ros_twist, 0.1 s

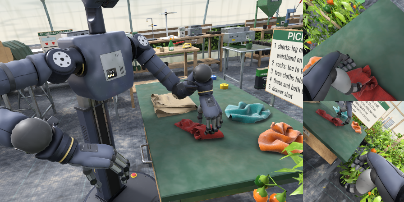R 433 -351 939, 8 12 -99, 55 82 14, 48, tips 15 16 124, 21 79 126, 4 78 125, -13 79 122, -28 81 109. L 496 106 880, -24 18 -95, -77 56 30, 48, tips 15 -15 124, 21 -78 125, 4 -78 125, -13 -79 122, -27 -80 109. Base. Camera 794 -590 1317, -58 72 -38, 80 60 -9

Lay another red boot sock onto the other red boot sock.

right_twist: {linear: {x: 0.000, y: 0.000, z: 0.000}, angular: {x: 0.00, y: 0.00, z: 0.00}}
right_gripper: {position: 0.048}
right_thumb: {thumb_x: 0.000, thumb_y: 0.000, thumb_z: 0.000}
right_index: {index_x: 0.000, index_y: 0.000, index_z: 0.000}
right_middle: {middle_x: 0.000, middle_y: 0.000, middle_z: 0.000}
right_ring: {ring_x: 0.000, ring_y: 0.000, ring_z: 0.000}
right_little: {little_x: 0.000, little_y: 0.000, little_z: 0.000}
left_twist: {linear: {x: 0.015, y: -0.005, z: -0.068}, angular: {x: 0.11, y: 0.10, z: -0.23}}
left_gripper: {position: 0.048}
left_thumb: {thumb_x: 0.000, thumb_y: 0.000, thumb_z: 0.000}
left_index: {index_x: 0.000, index_y: 0.000, index_z: 0.000}
left_middle: {middle_x: 0.000, middle_y: 0.000, middle_z: 0.000}
left_ring: {ring_x: 0.000, ring_y: 0.000, ring_z: 0.000}
left_little: {little_x: 0.000, little_y: 0.000, little_z: 0.000}
cmd_vel: {linear: {x: 0.000, y: 0.000}, angular: {z: 0.00}}
